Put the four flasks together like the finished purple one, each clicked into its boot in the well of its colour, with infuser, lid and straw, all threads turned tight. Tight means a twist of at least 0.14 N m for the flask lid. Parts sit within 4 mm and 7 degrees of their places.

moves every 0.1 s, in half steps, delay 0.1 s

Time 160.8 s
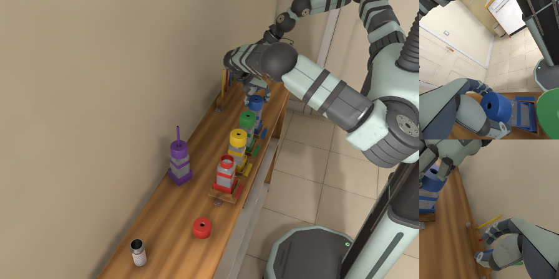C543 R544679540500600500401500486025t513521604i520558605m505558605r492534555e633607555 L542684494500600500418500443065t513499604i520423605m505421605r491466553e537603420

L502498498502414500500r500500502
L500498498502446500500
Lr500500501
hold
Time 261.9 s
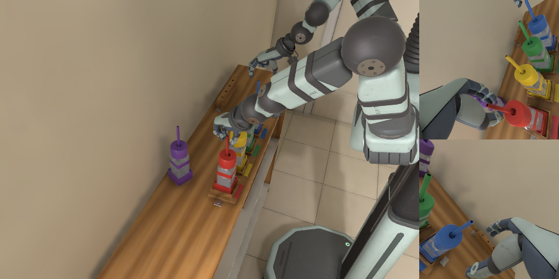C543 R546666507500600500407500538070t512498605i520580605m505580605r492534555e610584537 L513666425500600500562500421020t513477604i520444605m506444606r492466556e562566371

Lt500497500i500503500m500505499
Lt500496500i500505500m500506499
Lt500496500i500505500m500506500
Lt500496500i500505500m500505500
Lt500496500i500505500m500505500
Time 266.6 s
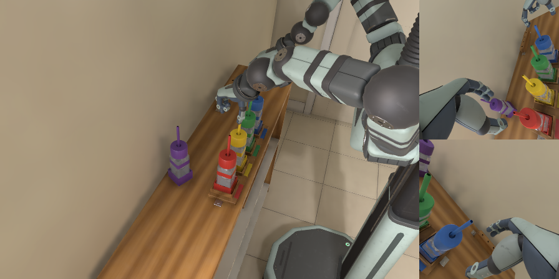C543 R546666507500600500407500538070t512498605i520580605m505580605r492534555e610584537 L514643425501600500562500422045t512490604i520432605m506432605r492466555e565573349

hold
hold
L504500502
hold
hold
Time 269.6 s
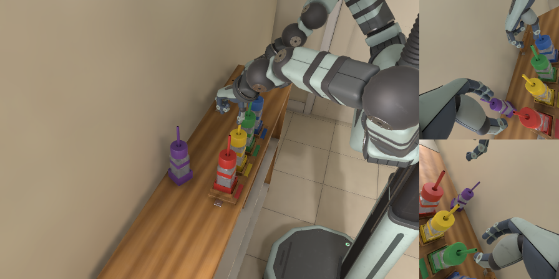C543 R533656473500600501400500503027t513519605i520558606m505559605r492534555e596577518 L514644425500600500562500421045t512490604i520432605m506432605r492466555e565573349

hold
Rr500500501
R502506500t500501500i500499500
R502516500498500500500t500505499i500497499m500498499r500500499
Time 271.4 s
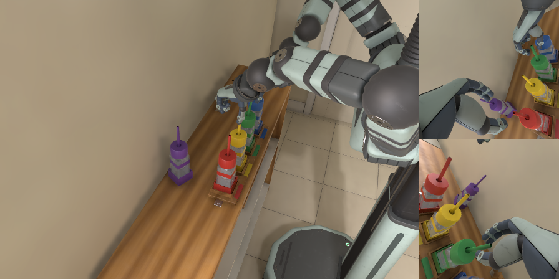C543 R533666472500600500400500503020t513523604i520555606m505555605r492534556e591581518 L514644425500600500562500421045t512490604i520432605m506432605r492466555e565573349

Rt500504500i500494500m500495500
Rt500504500i500494500m500495500
Rt500504500i500494500m500495500
Rt500504500i500493499m500495500
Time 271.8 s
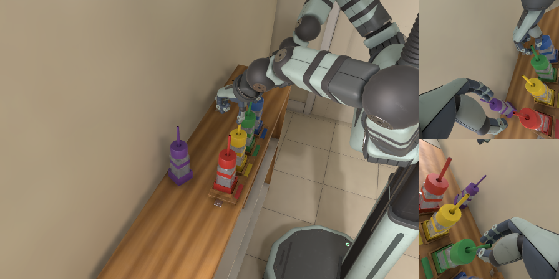C543 R533666472500600500400500503007t513529604i520547606m505548605r492534556e591581518 L514644425500600500562500421045t512490604i520432605m506432605r492466555e565573349

Rt500504500m500495500
Rt500501500i500499500m500499500
Rt500504498i499499499m500499498r500500498
Rm500499498
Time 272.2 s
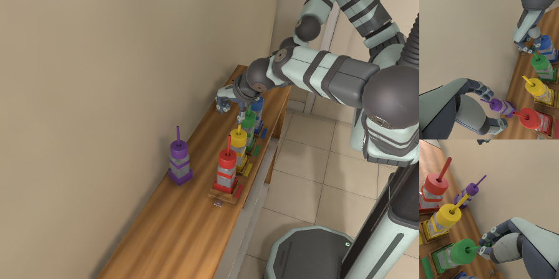C543 R533666472500600500400500503002t513531605i520543605m505546606r492534556e591581518 L514644425500600500562500421045t512490604i520432605m506432605r492466555e565573349

Rt500505499i499497500m500497499r500500497
hold
Rr500500498
Rr500501498
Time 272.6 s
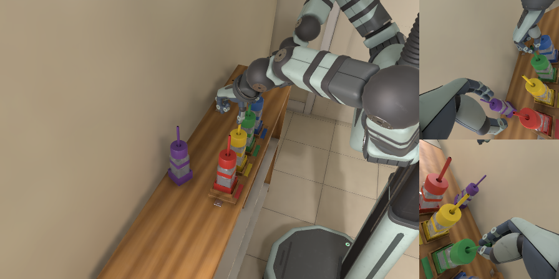C543 R533666472500600500400500503000t513532605i520542606m505546606r492534553e591581518 L514644425501600500562500421045t512490604i520432605m506432605r492466555e565573349

hold
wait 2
R504500504
hold
hold
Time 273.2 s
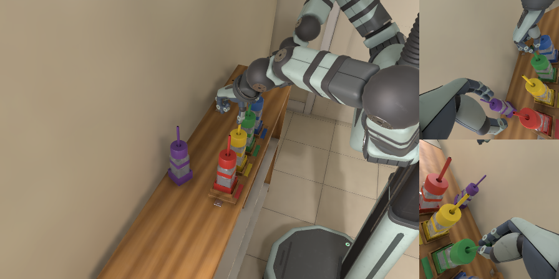C543 R533666473500600500400500503000t513532605i520542605m505546606r492535551e591581518 L514644425500600500562500421045t512490604i520432605m506432605r492466555e565573349

hold
R500498498502500496500
R496496496504500494500
R496496496504500494500 L502498500
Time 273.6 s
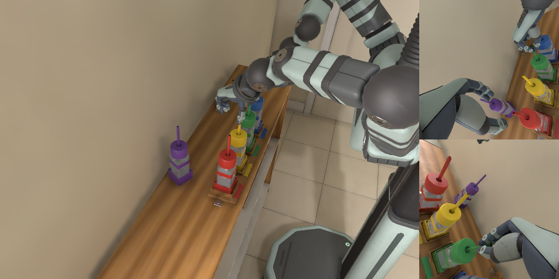C543 R533666473502600501400502503000t513532605i520542605m505546606r492535551e591581517 L514644425500600500562500421045t512490604i520432605m506432605r492466555e565573349

R498498498502500494500
R500500498
R502502500
hold
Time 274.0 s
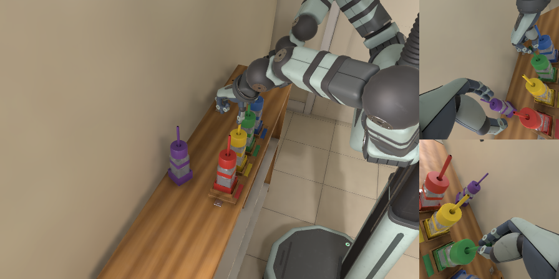C543 R532666472505600502400505503000t513532605i520542605m505546606r492535551e590581515 L514644425501600500562500421045t512490604i520432605m506432605r492466555e565573349

hold
R504498502500500504500
R506498502498500506500
hold
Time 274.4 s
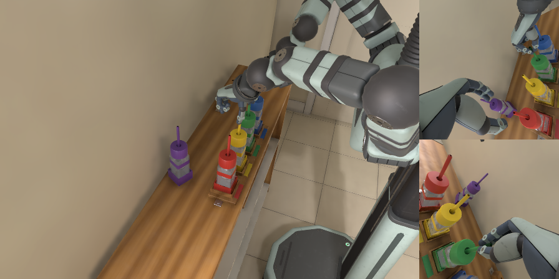C543 R532666472503600502400503503000t513532605i520542605m505546606r492535551e590581516 L514644425501600500562500421045t512490604i520432605m506432605r492466555e565573349

R504500502t499505498i500499499m500496498
hold
R502500502
hold
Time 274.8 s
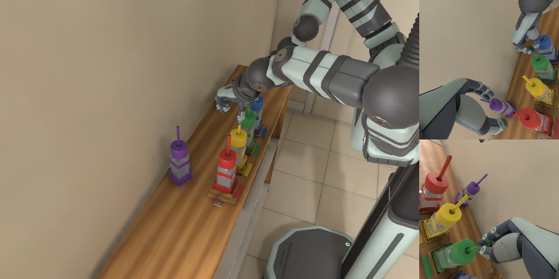C543 R532666472503600501400502503000t513532604i520542605m506546605r492535551e590581516 L514644425501600500562500421045t512490604i520432605m506432605r492466555e565573349

hold
Rt499503499i500499500m500497499
R504502500t500501500i500499500m500499500
Rt500499500i500501500m500501500
R502502500
R502504502t500499500i500502500m500501500
Rt500499500i500502500m500501500
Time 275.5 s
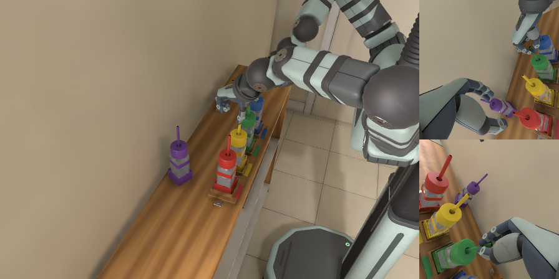C543 R532667472503600502400503503003t513530605i520543605m506547606r492535551e590581516 L514644425500600500562500421045t512490604i520432605m506432605r492466555e565573349

Rt500497500i500504500m500504500
Rt500494500i500509500m500508500r500500501
R504484500t500491500i500512501m500510500r500499503e502500504
R504468500t500489500i500513501m500510500
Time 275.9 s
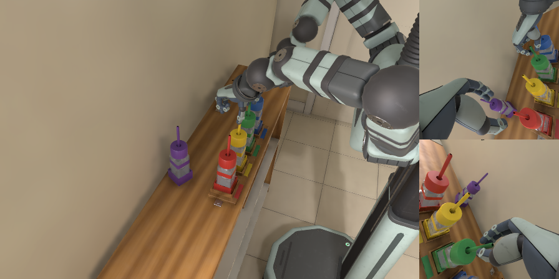C543 R532666472503600502400503503016t513525605i520551605m506554606r492534552e590581517 L514644425501600500562500421045t512490604i520432605m506432605r492466555e565573349

R502458500t500488500i500513500m500510500r500499503
R502454500t500488500i500512500m500511500r500500502
R504432500t500492500
R504414502t500497500i500505500
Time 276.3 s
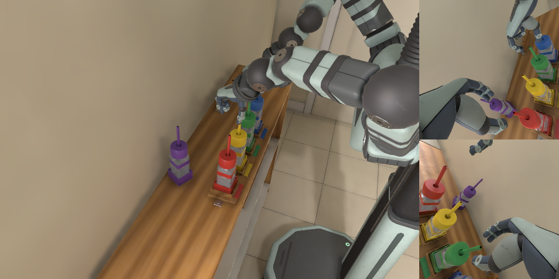C543 R532655472503600501400502503043t513511605i520566606m506567606r492534555e595577517 L514644425501600500562500421045t512490604i520432605m506432605r492466555e565573349

R504426500
R504454500
R502478502
R502494502
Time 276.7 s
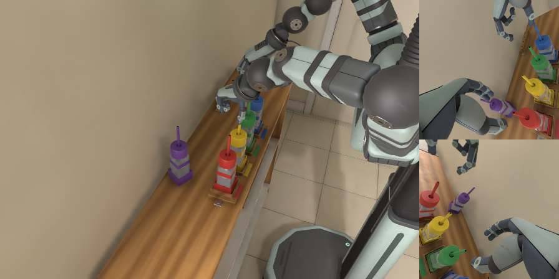C543 R532644472503600501400502503045t513511605i520568606m506568606r492534555e601572516 L514644425500600500562500421045t512490604i520432605m506432605r492466555e565573349

hold
hold
hold
hold
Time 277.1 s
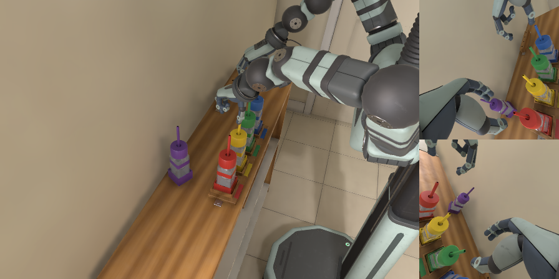C543 R532644472503600501400503503045t513511605i520568606m506568606r492534555e601572516 L514644425501600500562500421045t512490604i520432605m506432605r492466555e565573349

hold
hold
hold
hold
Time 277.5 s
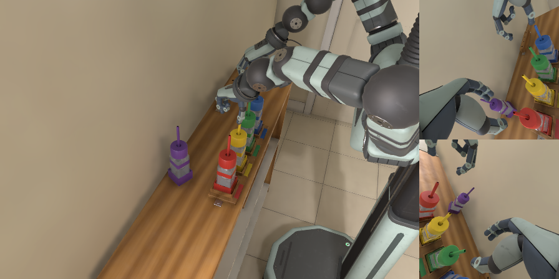C543 R532644472503600501400502503045t513511605i520568606m506568606r492534555e601572516 L514644425500600500562500421045t512490604i520432605m506432605r492466555e565573349

hold
hold
hold
hold
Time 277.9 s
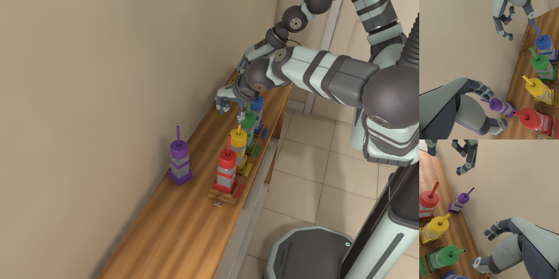C543 R532644472503600501400502503045t513511605i520568606m506568606r492534555e601572516 L514644425501600500562500421045t512490604i520432605m506432605r492466555e565573349

done
